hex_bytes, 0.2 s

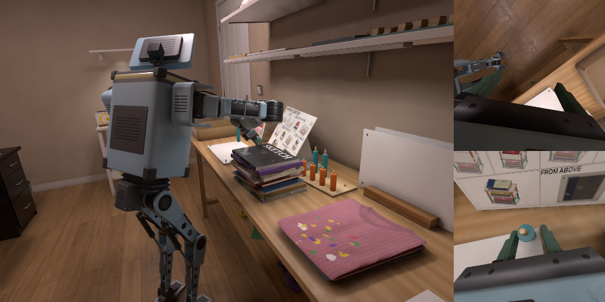R 158 451 1452, 55 82 17, 31 -1 -95, 46. L -405 240 1678, 0 100 3, 58 -2 81, 110. Base. Camera 535, -2 31 95, 100 7 0

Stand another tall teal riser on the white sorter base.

7C680476E800800800952800800800800800800000800800800
